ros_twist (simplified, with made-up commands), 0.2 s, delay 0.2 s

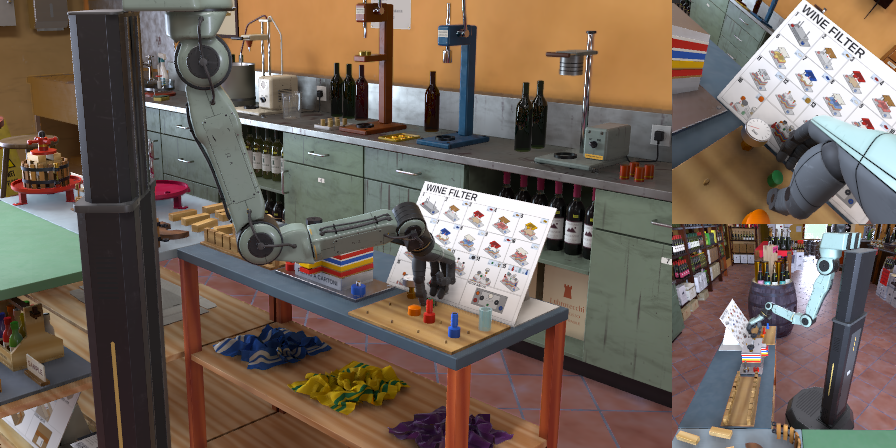R 590 190 33, 3 5 -100, 63 78 5, 41, tips 20 26 149, 31 86 150, 8 85 150, -13 49 79. Base. Camera 353 -1784 763, 0 96 -27, 100 0 -1

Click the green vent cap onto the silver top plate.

twist: {linear: {x: 0.000, y: 0.000, z: -0.006}, angular: {x: 0.00, y: 0.00, z: 0.00}}
gripper: {position: 0.022}
thumb: {thumb_x: 0.003, thumb_y: 0.033, thumb_z: -0.010}
index: {index_x: -0.003, index_y: -0.012, index_z: -0.002}
middle: {middle_x: 0.000, middle_y: -0.016, middle_z: -0.005}
ring: {ring_x: 0.000, ring_y: 0.000, ring_z: 0.000}
cmd_vel: {linear: {x: 0.000, y: 0.000}, angular: {z: 0.00}}
